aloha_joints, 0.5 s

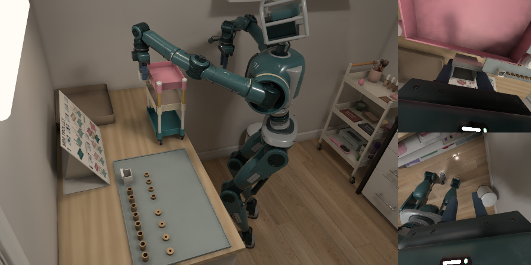R joints 107 58 -82 134 -69 99 49, 302 -197 297, 1 0 -100, 48 -88 0, 34. L joints 105 6 -85 26 -89 106 -125, 628 159 349, 0 -1 -100, -57 82 -1, 49. Torso joints 420. Base. Camera 93 1391 1049, 15 -77 -61, -97 -24 7
[1.826, 0.105, -1.485, 0.446, -1.553, 1.843, -2.180, 0.45, 1.861, 1.017, -1.435, 2.339, -1.200, 1.729, 0.858, 0.31, 0.420, 0.000, 0.000, 0.000]

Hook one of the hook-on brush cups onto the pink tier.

[1.808, 0.123, -1.484, 0.488, -1.553, 1.826, -2.157, 0.36, 1.862, 1.017, -1.434, 2.339, -1.200, 1.729, 0.858, 0.31, 0.420, 0.000, 0.000, 0.000]
